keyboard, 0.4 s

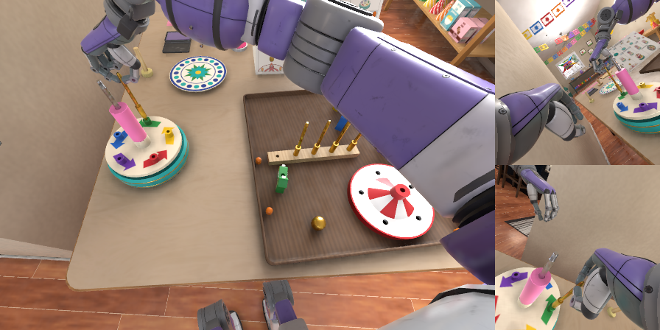R -278 290 385, -10 100 1, -99 -10 10, 0, tips 17 35 106, 19 53 108, 6 44 64, -10 42 57. L -471 296 207, 10 87 49, -17 50 -85, 10, tips 15 -34 125, 21 -60 126, 4 -59 125, -12 -60 122. Base. Head -18 59. Camera 1205, 0 86 51, 100 0 0

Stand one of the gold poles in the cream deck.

R> f3
